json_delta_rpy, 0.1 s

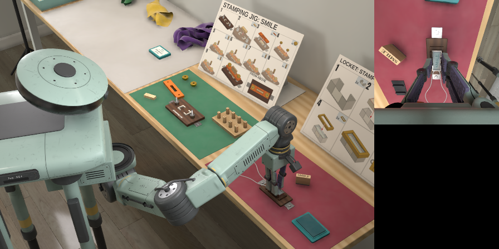R 700 -161 42, 0 0 -100, -91 -41 0, 21. Base. Camera 294 -1256 1199, 10 78 -62, 98 -18 -6

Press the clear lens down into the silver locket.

{"arm": {"grip": 0.26}}
